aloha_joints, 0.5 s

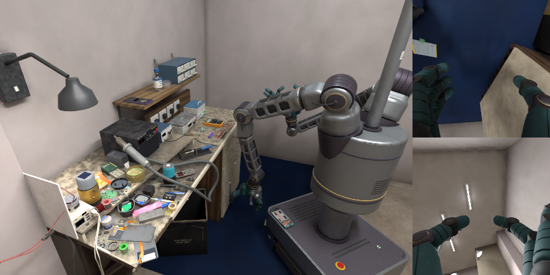R joints 43 108 44 69 66 113 2, 687 -114 975, 13 16 98, 63 75 -20, 58, tips 0 -44 218, 37 159 211, 0 42 221, -37 165 206. L joints 35 99 -9 87 -7 -33 -146, 492 311 206, 34 -1 -94, 44 89 15, 167, tips 0 102 232, 37 -94 235, 0 -93 234, -37 -92 235. Torso joints 20. Camera -701 1115 1503, 81 -34 -47, -39 -92 -1
[0.610, 1.722, -0.150, 1.511, -0.114, -0.570, -2.556, 0.83, 0.000, 0.102, 0.232, 0.037, -0.094, 0.235, 0.000, -0.093, 0.234, -0.037, -0.092, 0.235, 0.754, 1.881, 0.773, 1.201, 1.155, 1.970, 0.026, 0.29, 0.000, -0.044, 0.218, 0.037, 0.159, 0.211, 0.000, 0.042, 0.221, -0.037, 0.165, 0.206, 0.020]

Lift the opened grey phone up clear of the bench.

[0.620, 1.521, -0.088, 1.788, 0.074, -0.641, -2.443, 0.68, 0.000, 0.085, 0.231, 0.037, -0.079, 0.235, 0.000, -0.077, 0.234, -0.037, -0.078, 0.235, 0.756, 1.880, 0.773, 1.205, 1.156, 1.968, 0.025, 0.29, 0.000, -0.044, 0.218, 0.037, 0.166, 0.205, 0.000, 0.042, 0.221, -0.037, 0.164, 0.207, 0.020]
